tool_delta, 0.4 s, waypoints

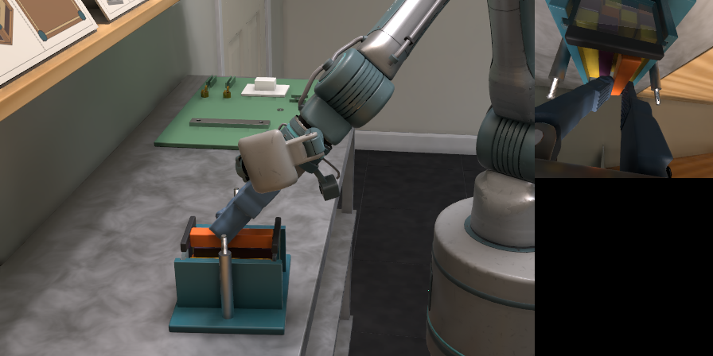R -67 460 866, -68 73 -10, -5 -19 -98, 18. Base. Camera 574, -1 41 91, 100 2 0

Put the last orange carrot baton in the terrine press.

R515496516500500500493
